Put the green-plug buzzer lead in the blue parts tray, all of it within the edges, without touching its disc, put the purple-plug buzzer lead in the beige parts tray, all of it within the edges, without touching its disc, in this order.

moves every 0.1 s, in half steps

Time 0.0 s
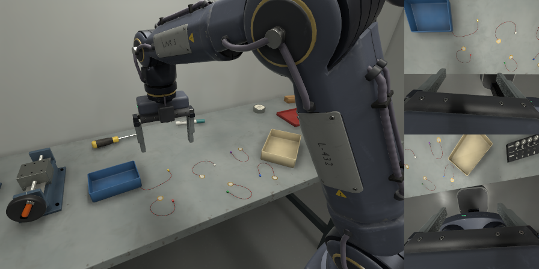C532 R586553392500600500594500534110e657493357 L476577368500600500594500534110e524500308

R503498497 L501498499500500500460
L514506501500496500460
L531522504500490500460
R503500500 L552538509501484501460
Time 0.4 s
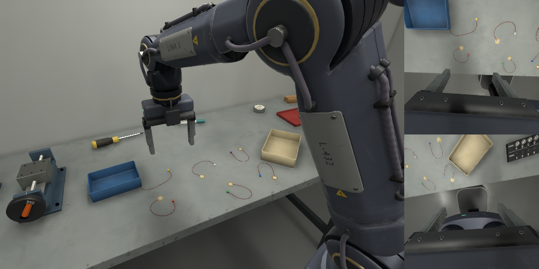C532 R586553392500600500594500534110e657493357 L480580369500600500592500539084e525500308

L566550512501480501460
L576556514500478500460
L584562514500478500460
L586564516500478500470
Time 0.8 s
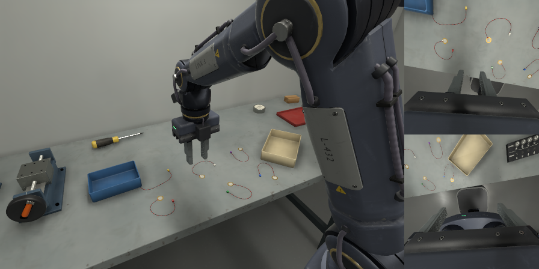C532 R586553392500600500594500534110e657493357 L497593372500600500585500553027e527499308

L586568516500478500500
L579574514500478500500
L572580513501478499500
L558580509501478499500
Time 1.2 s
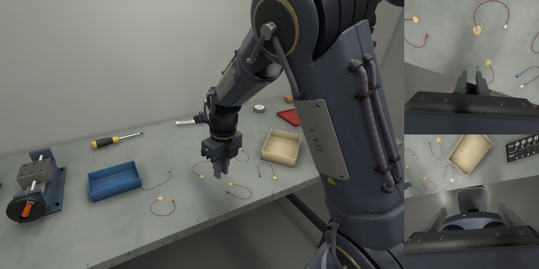C532 R586553392500600500594500534110e657493357 L513610375500600500575500567018e527500316

L541574506500478500500
L524562502500480500500
L511546500500482500500
L504528499501488499500
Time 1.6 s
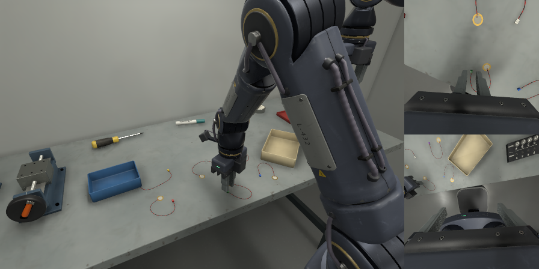C532 R586553392500600500594500534110e657493357 L517623376500600499564501577018e526503326

hold
hold
hold
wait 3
L504496499
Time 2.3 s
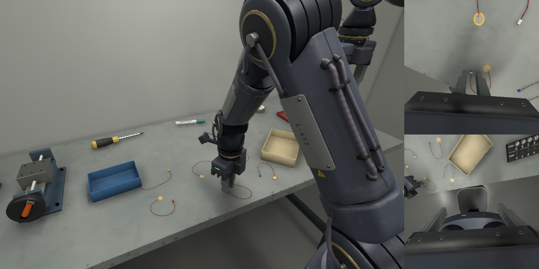C532 R586553392500600500594500534110e657493357 L517623376500600500564500577018e525504327

hold
hold
hold
L500502497
L500506497500500503500
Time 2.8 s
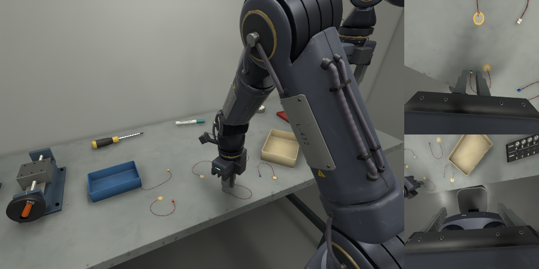C532 R586553392500600500594500534110e657493357 L517623376500600500564500577018e526504327

L500508497
L501508499
L501508499
L501508499
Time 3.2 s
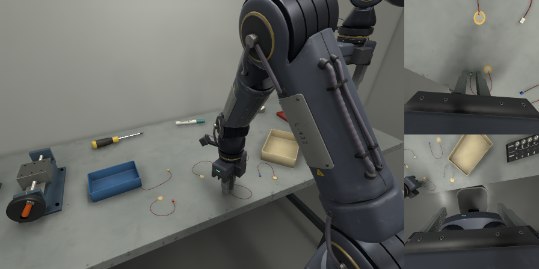C532 R586553392500600500594500534110e657493357 L517626376499600500564501577018e526504329

L501508499
L501508499
L501508499
L500510497
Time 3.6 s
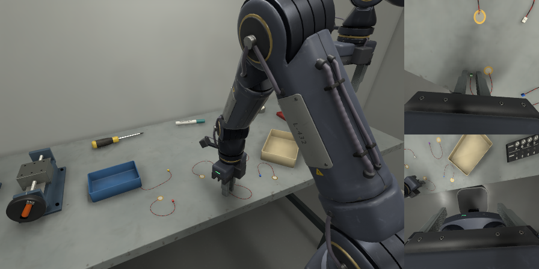C532 R586553392500600500594500534110e657493357 L517627376499600500564500577018e525505330

L501498499
hold
hold
hold
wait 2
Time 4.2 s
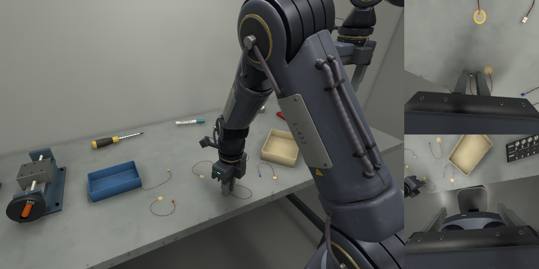C532 R586553392500600500594500534110e657493357 L517627376499600500564500577018e525505330

L501498499500500500482
hold
hold
hold
hold
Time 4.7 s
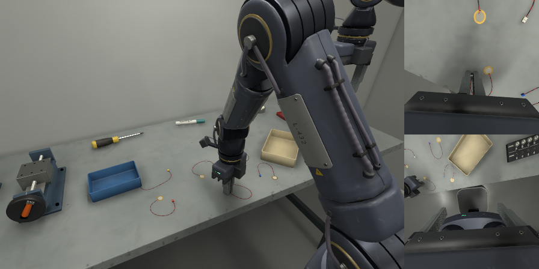C532 R586553392500600500594500534110e657493357 L517627376499600500564500577005e525505330

hold
L501490499
L500474500
L500456506
L498442513
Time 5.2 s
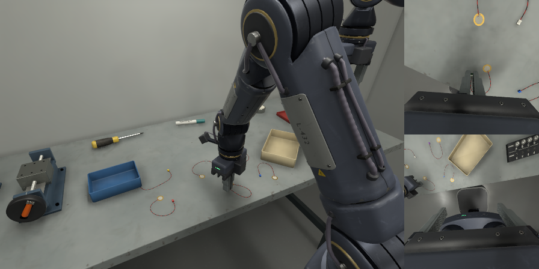C532 R586553392500600500594500534110e657493357 L517622376499600500564500577005e526503326

L493430525
L489424535
L489416538
L490414534
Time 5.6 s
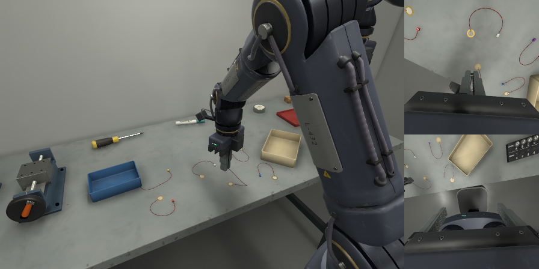C532 R586553392500600500594500534110e657493357 L515606383499600500564500577005e528500321

L493410528
L497406517
L500408506
L503410500
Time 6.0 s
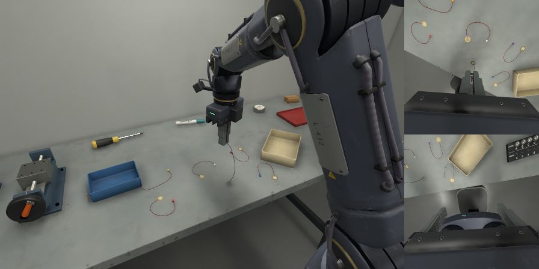C532 R586553392500600500594500534110e657493357 L513586387499600500564500577005e531498316

L503420497
L501436499
L501458499
L501482499
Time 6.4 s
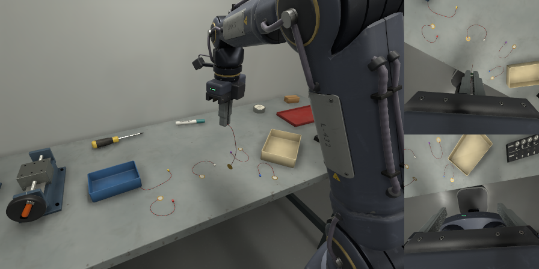C532 R586553392500600500594500534110e657493357 L514572387500600500564500577005e532497313

hold
hold
hold
hold
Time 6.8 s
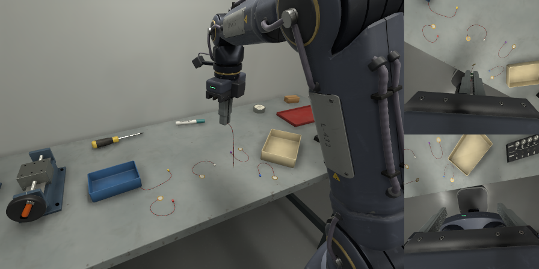C532 R586553392500600500594500534110e657493357 L514572387500600500564500577005e532497313

hold
L501500499
hold
hold
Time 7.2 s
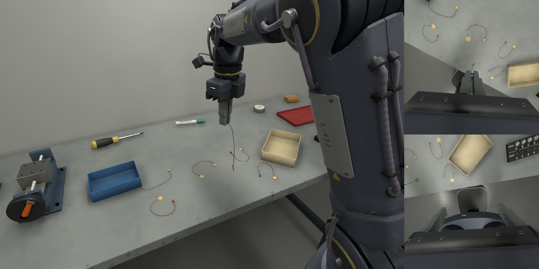C532 R586553392500600500594500534110e657493357 L514572387499600500564500577005e532497313

hold
hold
hold
hold
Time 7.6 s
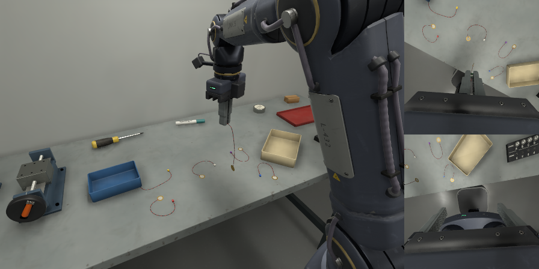C532 R586553392500600500594500534110e657493357 L514572387499600500564500577005e532497313

hold
L499498499500502500500
L493498501501506499500
L483498502501508499500
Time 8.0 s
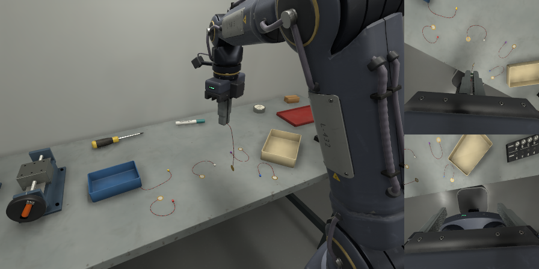C532 R586553392500600500594500534110e657493357 L513572388500600500565500576005e532497313

L474498502500510500500
L465498503500510500500
L455500504500510500500
L445500505500510500500
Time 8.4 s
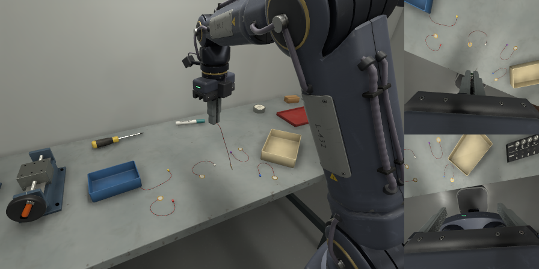C532 R586553392500600500594500534110e657493357 L505572389501600500571499571005e530498316

L435498506501510501500
L423498506501510501500
L413498507500510503500
L403498508500510503500
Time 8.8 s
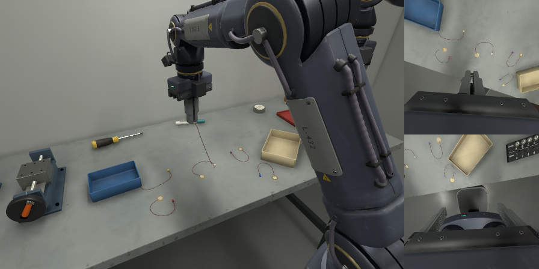C532 R586553392500600500594500534110e657493357 L488572390500600500576500565005e525502322

L399498509501510501500
L394498506504510504500
L394498506505510506500
L396498506507510510500
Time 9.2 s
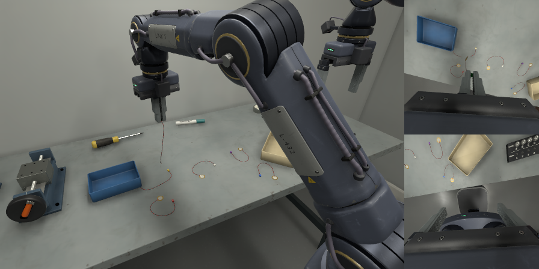C532 R586553392500600500594500534110e657493357 L465571392498600502581500559005e516511330

L402498506508510514500
L408498507511510517500
L416498507511510517500
L428496504511508517500
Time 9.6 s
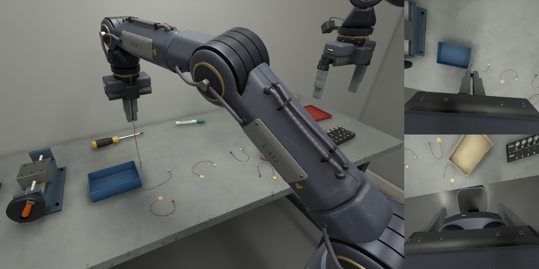C532 R586553392500600500594500534110e657493357 L445572394488599509585505553005e509520335

L436496505509508519500
L449496504508510517500
L457500504505510514500
L470512506504508510500
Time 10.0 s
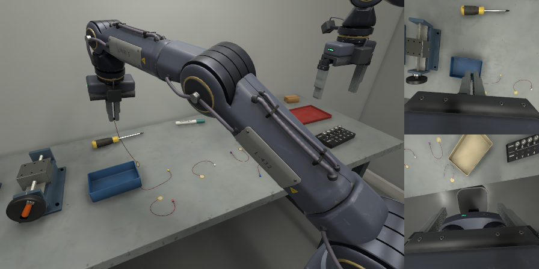C532 R586553392500600500594500534110e657493357 L433572395478596516587512547005e505525335

L478526509503508509500
L491538511
L500544511500502500500
L502550511500500497500
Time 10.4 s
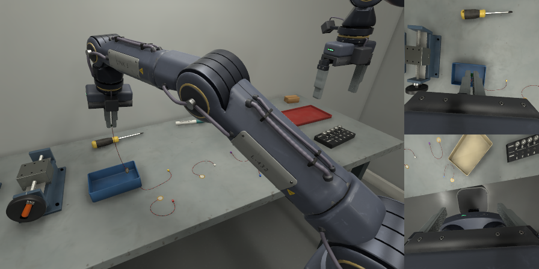C532 R586553392500600500594500534110e657493357 L429579397476595518589514544005e504527336

L501558507499500496500
L490560493497500497500
L478560477496500498500
L466558463
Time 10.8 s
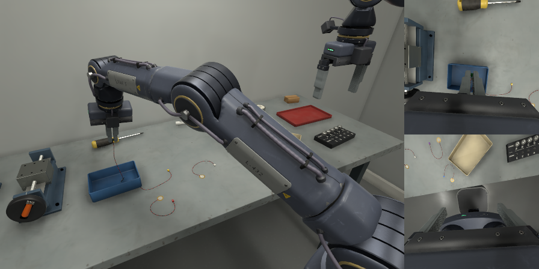C532 R586553392500600500594500534110e657493357 L427593396478596516589513544005e500533338

L458556455497498500500
L458560455499498501500
L463566460497500503500
L475568474
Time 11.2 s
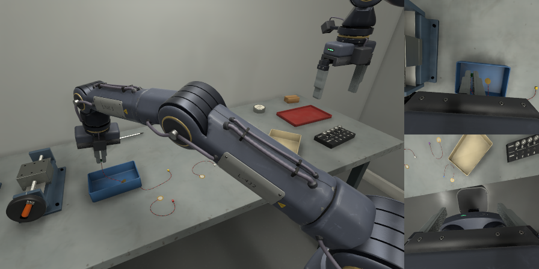C532 R586553392500600500594500534110e657493357 L417607388478597514589514544005e495540335

L486568485
L495560491
L499550496
L499536499
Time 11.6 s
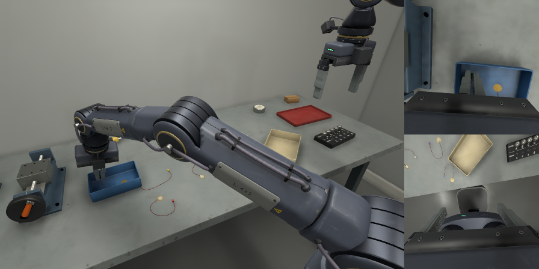C532 R586553392500600500594500534110e657493357 L415621386477597513589515544005e492546335

L499524499
L501512499
hold
hold
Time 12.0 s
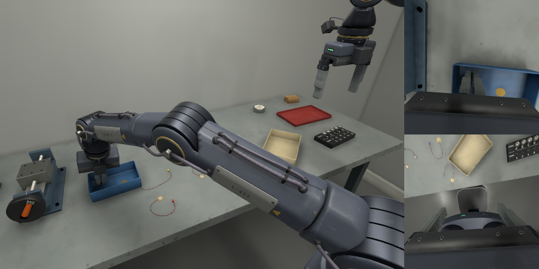C532 R586553392500600500594500534110e657493357 L415624386477596513589515544005e492548336

hold
hold
hold
L504494499
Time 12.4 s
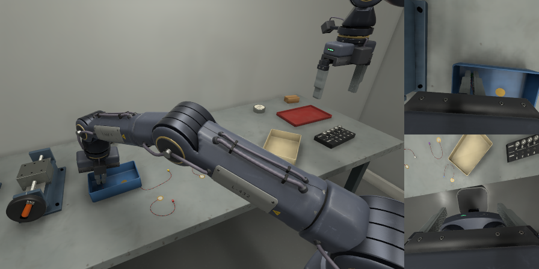C532 R586553392500600500594500534110e657493357 L415624386477596513589515544005e492548336

hold
hold
hold
L501498499500500500510
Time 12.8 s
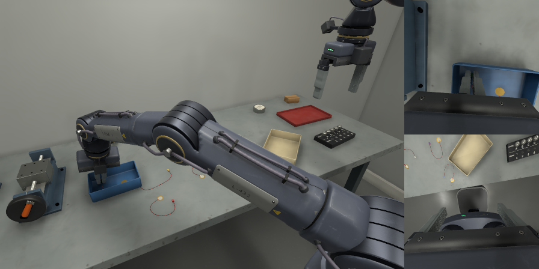C532 R586553392500600500594500534110e657493357 L415624386477596513589515544005e492548336

L501498499500500500509
hold
hold
hold
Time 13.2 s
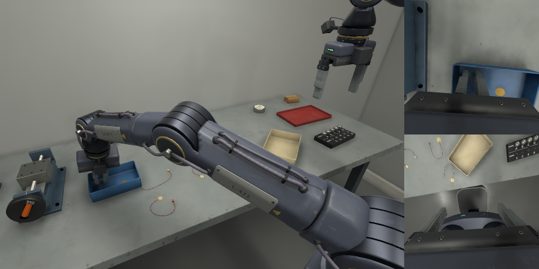C532 R586553392500600500594500534110e657493357 L415624386477597513589515544014e492548336

hold
L503494500
L503480500
L503462497
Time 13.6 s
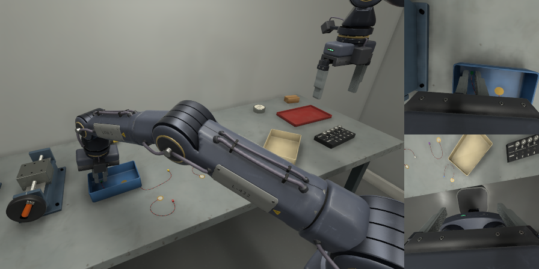C532 R586553392500600500594500534110e657493357 L415622386477597513589515544014e492548336

L503438497
L506422497500500500540
L519414491500500500540
L535418481500500500540
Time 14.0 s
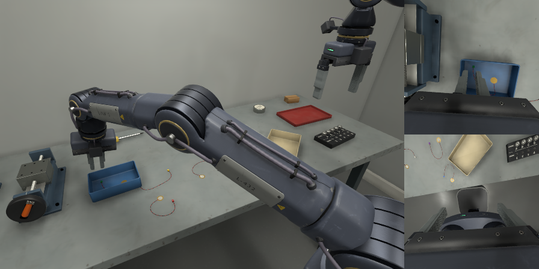C532 R586553392500600500594500534110e657493357 L417606384477596513589515544024e494540334

L543432476500500500540
L540456476500500500540
L525478485500500500540
L510492493500500500540
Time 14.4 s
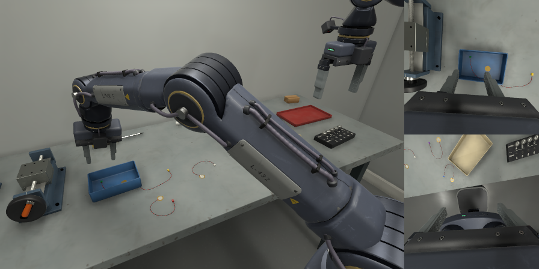C532 R586553392500600500594500534110e657493357 L423598381477596514589515544054e500527328

L504498499499500499540
L503498500500500500540
L501498499500500500540
L503496497500500500535
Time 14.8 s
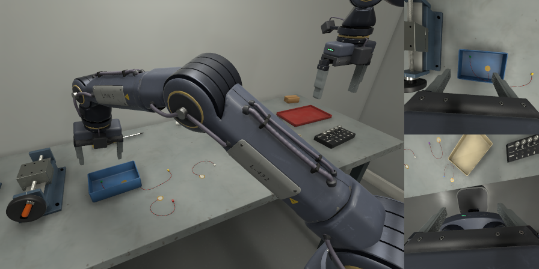C532 R586553392500600500594500534110e657493357 L423598381477596513589515544094e500527328

hold
hold
hold
R490512507501500501460
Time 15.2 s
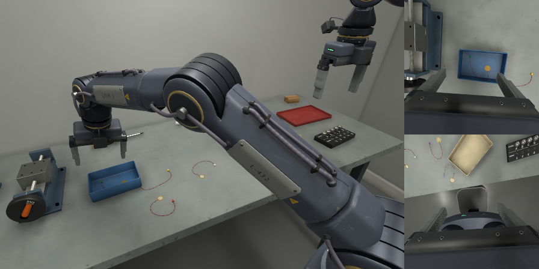C532 R586554392500600500594500534110e657493357 L423598381477597513589515544110e500526328

R474526516501500501460
R457542527501500501460
R445550532
R441554533
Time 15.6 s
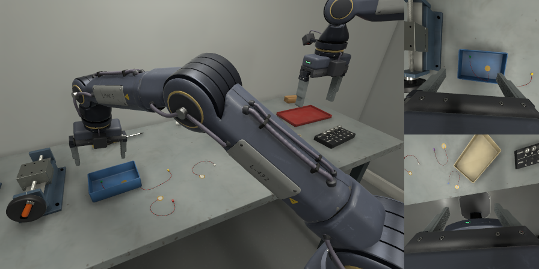C532 R575563398500600500594500534090e647495362 L423598381477597513589515544110e500527328

R438558536501500501460
R435560539503500503460
R435562539501500504460
R436560537500500503464
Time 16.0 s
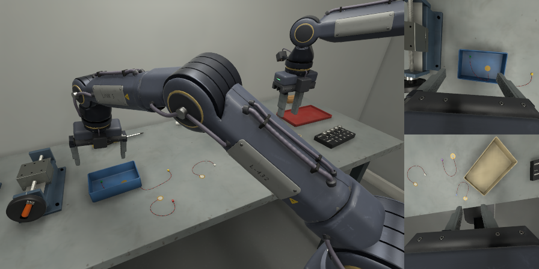C532 R561577407499600501594501534032e633502369 L423598381477596513589515544110e500526328

R435562539501500501500
R435560539
R434560537503500503500
R434560537
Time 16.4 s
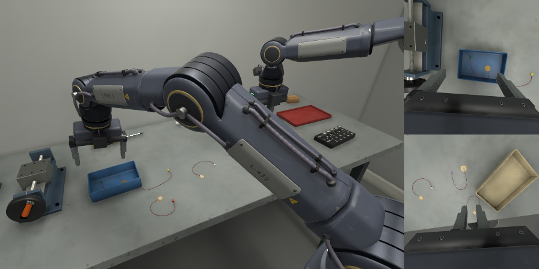C532 R546590415498600502594501534018e617514376 L423598381477596513589515544110e500526328

R436560537
R439562537501500504500
R438566536503500506500
R445570532505500506500
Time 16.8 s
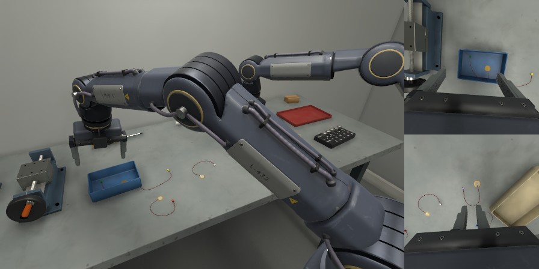C532 R532604423496600502594503534018e603531382 L423598381477596513589515544110e500526328

R451578529505500506500
R465572521
R478564512501500504500
R488550505501500501500
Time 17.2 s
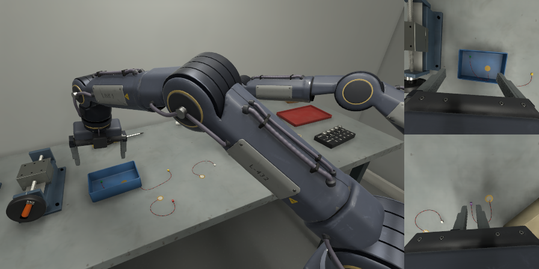C532 R525620427494600504594504534018e595548384 L423598381477596513589515544110e500526328

R499536501497500497500
R503516500
hold
hold
hold
